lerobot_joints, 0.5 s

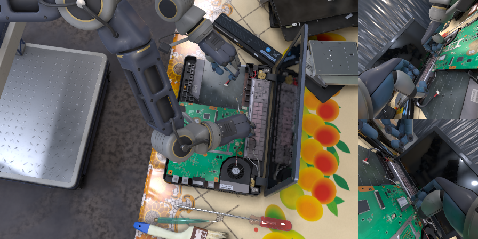R joints -11 79 -41 82 -40 -66 50, 872 -168 39, 38 20 -90, 80 42 43, 0, tips 17 37 67, 15 39 104, 5 37 62, -8 34 56. L joints 17 70 36 99 -20 -34 -30, 816 -50 68, 38 -24 -89, -75 48 -45, 11, tips 14 -22 91, 14 -56 92, 5 -37 62, -9 -34 56. Torso joints 549. Camera 791 -483 936, -8 33 -94, 99 16 -2
{"right_j1.pos": -11.5, "right_j2.pos": 79.1, "right_j3.pos": -40.9, "right_j4.pos": 81.7, "right_j5.pos": -40.4, "right_j6.pos": -65.9, "right_j7.pos": 50.3, "right_grip.pos": 0, "right_thumb_x.pos": 17.4, "right_thumb_y.pos": 36.7, "right_thumb_z.pos": 67.5, "right_index_x.pos": 14.7, "right_index_y.pos": 38.5, "right_index_z.pos": 104.1, "right_middle_x.pos": 5.1, "right_middle_y.pos": 36.7, "right_middle_z.pos": 62.3, "right_ring_x.pos": -8.4, "right_ring_y.pos": 33.8, "right_ring_z.pos": 55.8, "left_j1.pos": 17.2, "left_j2.pos": 69.8, "left_j3.pos": 36.4, "left_j4.pos": 98.7, "left_j5.pos": -20.0, "left_j6.pos": -33.7, "left_j7.pos": -29.7, "left_grip.pos": 14, "left_thumb_x.pos": 14.4, "left_thumb_y.pos": -22.4, "left_thumb_z.pos": 90.7, "left_index_x.pos": 14.4, "left_index_y.pos": -56.3, "left_index_z.pos": 91.7, "left_middle_x.pos": 5.3, "left_middle_y.pos": -36.6, "left_middle_z.pos": 62.3, "left_ring_x.pos": -8.7, "left_ring_y.pos": -33.9, "left_ring_z.pos": 56.1, "t1.pos": 549.3}

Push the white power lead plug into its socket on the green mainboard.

{"right_j1.pos": -4.0, "right_j2.pos": 82.4, "right_j3.pos": -40.8, "right_j4.pos": 70.6, "right_j5.pos": -50.8, "right_j6.pos": -81.6, "right_j7.pos": 49.2, "right_grip.pos": 0, "right_thumb_x.pos": 17.4, "right_thumb_y.pos": 36.8, "right_thumb_z.pos": 67.4, "right_index_x.pos": 14.6, "right_index_y.pos": 40.5, "right_index_z.pos": 104.4, "right_middle_x.pos": 4.8, "right_middle_y.pos": 36.4, "right_middle_z.pos": 62.5, "right_ring_x.pos": -8.6, "right_ring_y.pos": 33.9, "right_ring_z.pos": 55.8, "left_j1.pos": 15.2, "left_j2.pos": 69.3, "left_j3.pos": 34.5, "left_j4.pos": 96.6, "left_j5.pos": -16.7, "left_j6.pos": -29.5, "left_j7.pos": -29.7, "left_grip.pos": 10, "left_thumb_x.pos": 14.4, "left_thumb_y.pos": -23.3, "left_thumb_z.pos": 89.7, "left_index_x.pos": 14.6, "left_index_y.pos": -52.3, "left_index_z.pos": 90.6, "left_middle_x.pos": 5.3, "left_middle_y.pos": -36.6, "left_middle_z.pos": 61.1, "left_ring_x.pos": -8.7, "left_ring_y.pos": -33.9, "left_ring_z.pos": 55.1, "t1.pos": 549.3}
